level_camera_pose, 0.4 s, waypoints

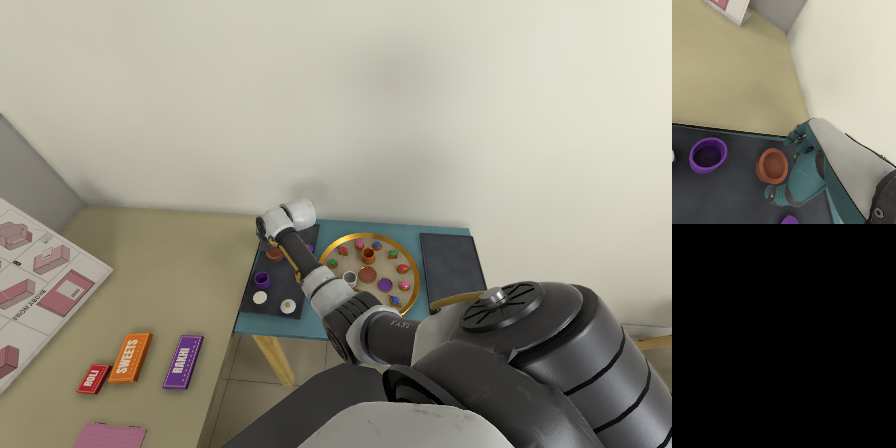R -187 718 511, 0 100 0, -83 0 56, 45, tips 15 6 124, 15 88 126, 7 44 74, -10 40 66, -21 39 59. Base. Head -36 50. Camera 1547, 0 77 64, 100 0 0
R453680378500600500417500556045t500500500i500500500m500500500r500500500l500500500 B500500500 E500500

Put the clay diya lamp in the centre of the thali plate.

R453686378500600500417500556045i500501500
